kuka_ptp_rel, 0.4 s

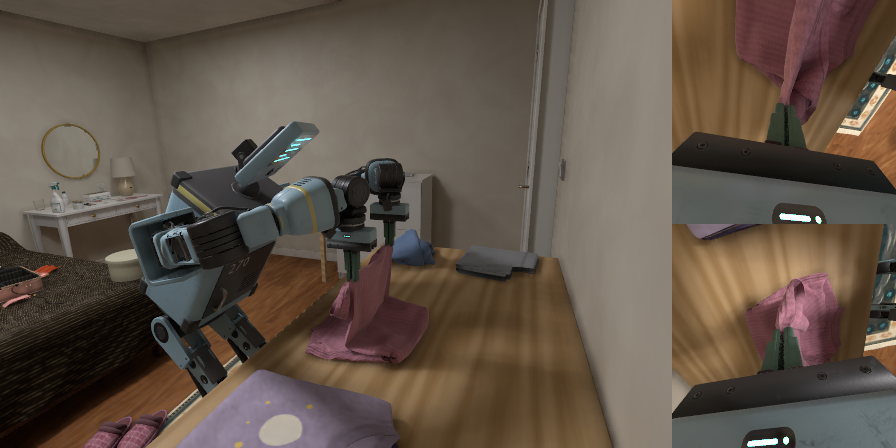R joints 137 29 -87 90 -77 100 -28, 539 -137 997, 0 0 -100, -100 0 0, 4. L joints 139 32 -89 90 104 -100 -30, 540 156 1000, 0 1 -100, -100 0 0, 2. Torso joints 331. Base. Camera 876 -912 1333, -43 87 -24, 90 43 -4

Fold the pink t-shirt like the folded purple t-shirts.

R: PTP_REL {A1 -0.19, A2 -5.95, A3 -0.54, A4 -15.53, A5 -2.05, A6 1.33, A7 -9.69}
R: GRIP(5.2)
L: PTP_REL {A1 -0.21, A2 -6.05, A3 -0.78, A4 -15.09, A5 -1.80, A6 -1.03, A7 -8.73}
L: GRIP(4.8)
